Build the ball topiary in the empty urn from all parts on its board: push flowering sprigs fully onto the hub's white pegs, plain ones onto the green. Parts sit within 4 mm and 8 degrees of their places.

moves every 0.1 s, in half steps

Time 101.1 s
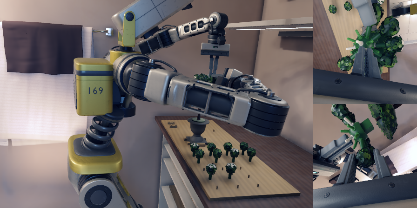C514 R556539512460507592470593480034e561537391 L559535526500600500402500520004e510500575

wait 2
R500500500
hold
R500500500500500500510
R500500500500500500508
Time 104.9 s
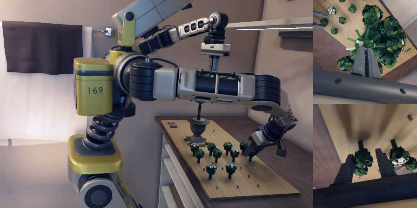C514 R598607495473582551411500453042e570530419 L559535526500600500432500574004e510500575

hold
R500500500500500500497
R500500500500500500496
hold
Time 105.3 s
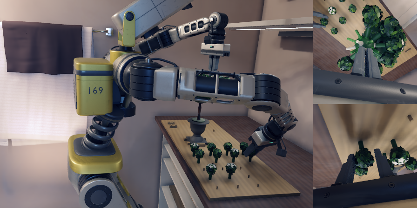C514 R598607495473582551411500453038e570530419 L559535526500600500432500574004e510500575

R500500500500500500497
hold
R499500501500500500497
hold
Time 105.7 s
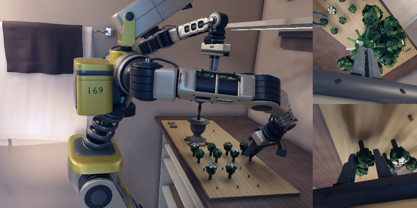C514 R598607495473582551411500454033e570530419 L559535526500600500432500574004e510500575

hold
R501500501
R505500503
R507494505
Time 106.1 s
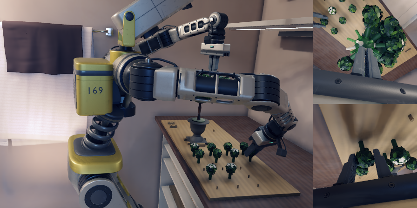C514 R598607496473582550412499453033e570531419 L559535526500600500432500574004e510500575

R507484505
R504460502
R499432499503500497500e498454480
R489418499510496493500e495448464
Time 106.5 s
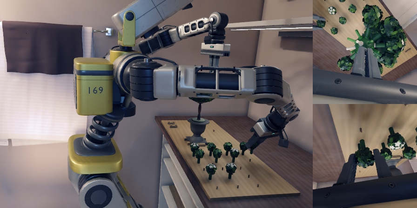C514 R598596496474581552412502453033e569525418 L559535526500600500432500574004e510500575

R474422501520490490500e489460446
R464434502528486486500
R462444502529486485500
R460452501532486485500
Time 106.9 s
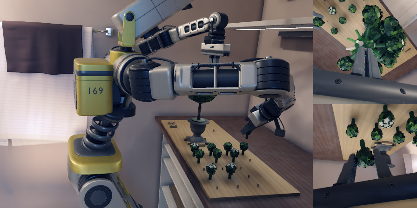C514 R591582497477572565418522447033e567519405 L559535526500600500432500574004e510500575

R460454501532486485500
R460456501531486483500
R462454502531486483500
R460454501529484485500
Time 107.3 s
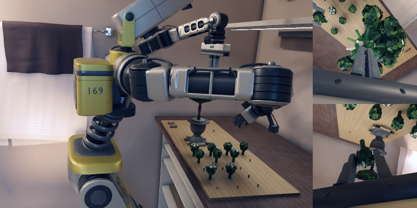C514 R582572497478558578428544447033e562522393 L559535526500600500432500574004e510500575

R459454499530484486500
R457452501532486485500
R460452501531486483500
R459452499529484485500
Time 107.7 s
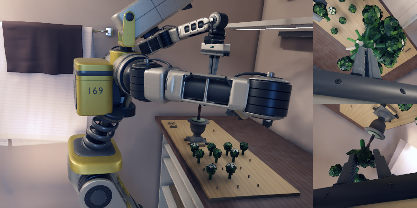C514 R573561497475542587441564452033e558526384 L559535526500600500432500574004e510500575

R459454499530484486500
R459452499532486485500
R458452498531486483500
R458452498531486483500
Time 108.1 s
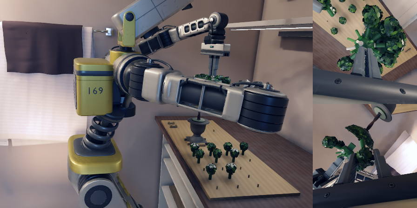C514 R564551496469525592455581463033e555532379 L559535526500600500432500574004e510500575

R458452498531486483500
R457452501531484483500
R459452505532484485500
R470460524525488489500
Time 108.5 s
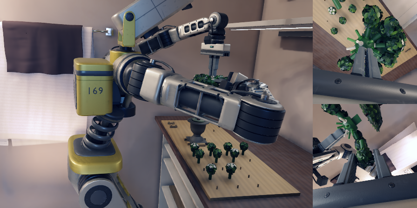C514 R555540497461507592468592479033e553536378 L559535526500600500432500574004e510500575

R490472552513494494500
R501486555506498497500
R501496528
R501500504500500500500
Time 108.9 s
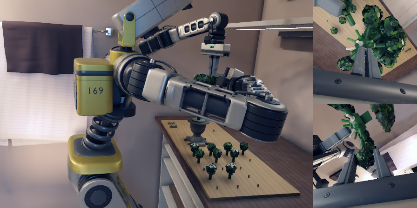C514 R554538505459504591471594482033e558538386 L559535526500600500432500574004e510500575

hold
hold
R501500504500498500496
R501502507499498501509
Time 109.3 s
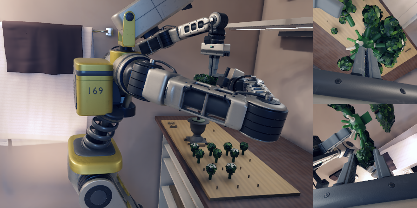C514 R555538506458505591471594482033e558538386 L559535526500600500432500574004e510500575

R501502510
R502502511
R504502510
R502504511
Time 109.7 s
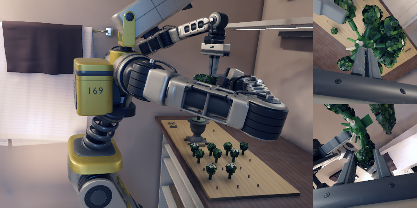C514 R555538508458505591470594481034e560538388 L559535526500600500432500574004e510500575

R502504514
R502504517
R502504517
R502504514
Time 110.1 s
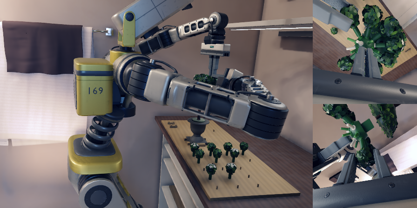C514 R556539512458505591470594481034e561539392 L559535526500600500432500574004e510500575

hold
R501500501
hold
hold
R500500500500500500510
R500500500500500500508
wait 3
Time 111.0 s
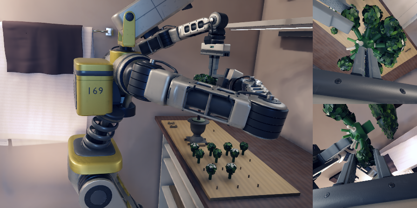C514 R556539512458505591470594481034e562539392 L559535526500600500432500574004e510500575

hold
R500500494
R503496468e487490474
R508496440
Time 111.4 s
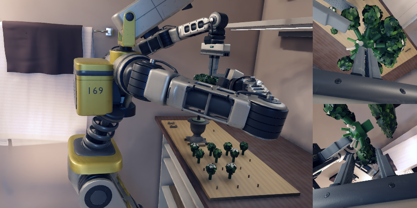C514 R556539509458505591470593481042e560538390 L559535526500600500432500574004e510500575

R511510431490504504500
R512528438478506509500 L500500500500502500500
R511538461472508511500 L500500503500508500500e496490498
R508548482468508512500 L500500500500514500500e493486498
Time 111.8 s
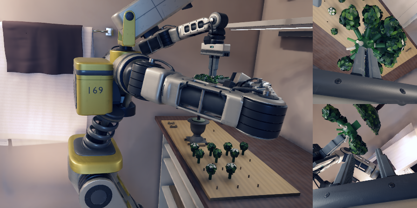C514 R559544497462515591464589470042e554534379 L559535526500600500434500575004e510499575

R507552493465508512500 L500498500500522500500e495486497
R509552495465510512500 L500498500500530500500
R507552493468510512500 L500498500500534500500
R506552492468510512500 L500500500500534500500
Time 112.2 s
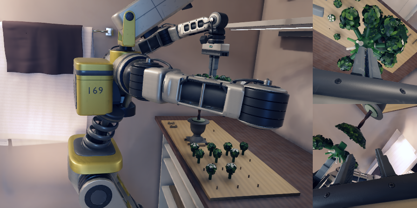C514 R560555495465534587453575453042e555529380 L559535526500600500451500587004e509498575

R506550492465510512500 L500500500500532500500
R506550492465510512500 L500500500500532500500
R506550492467510514500 L500500500500532500500
R506550489467510514500 L500500500500532500500e500500500
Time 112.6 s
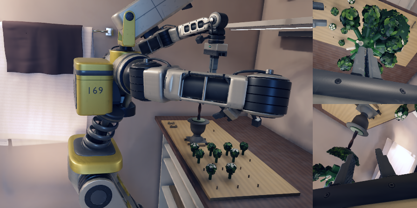C514 R562567493467552579443556440042e557524383 L559535526500600500474500597004e510500575

R506550489465510512500 L500500500500526500500
R506550489465510512500e517470531 L500500500500518500500e496490498
R505550490467510514500 L500500500500510500500
R505548490468510512500
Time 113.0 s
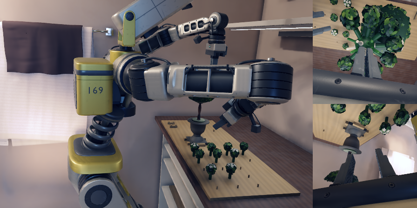C514 R563578491467567566433533433042e560519389 L559535526500600500489500599004e509498575

R506548489467510511500
R505550488465510512500
R503558489468510512500
R502568493470510511500
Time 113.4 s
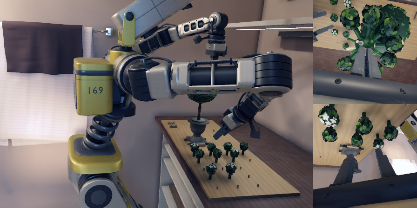C514 R564589489464579550426509433042e564516398 L559535526500600500489500599004e509498575

R497578500480506507500
R494578505491502502500
R493562501
R493538495500500500500
